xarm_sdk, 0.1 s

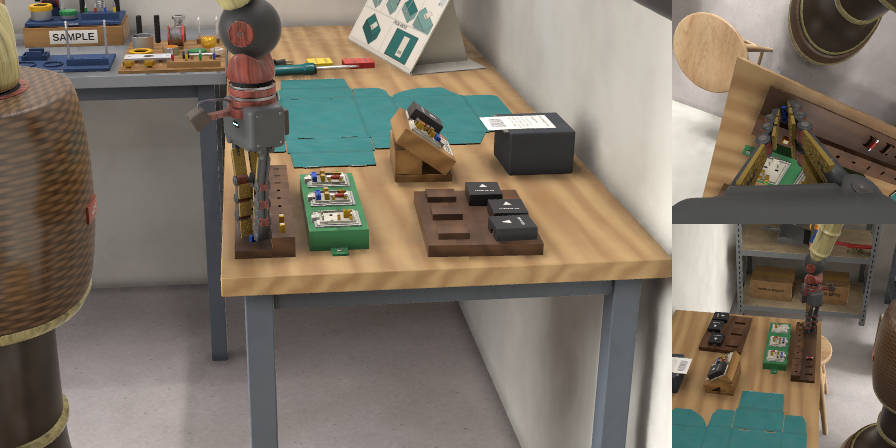R 454 -100 35, 0 0 -100, -51 86 0, 12. Base. Camera 569 -1565 603, 0 93 -36, 100 0 -1
arm.set_servo_cartesian([454.5, -99.5, 34.7, 179.8, 0.1, -149.4])
arm.set_gripper_position(77)
base.move(0.0, 0.0, 0.0)

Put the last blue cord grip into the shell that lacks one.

arm.set_servo_cartesian([454.5, -99.4, 34.7, 180.2, 0.4, -149.4])
arm.set_gripper_position(0)
base.move(0.1, 0.0, 0.0)
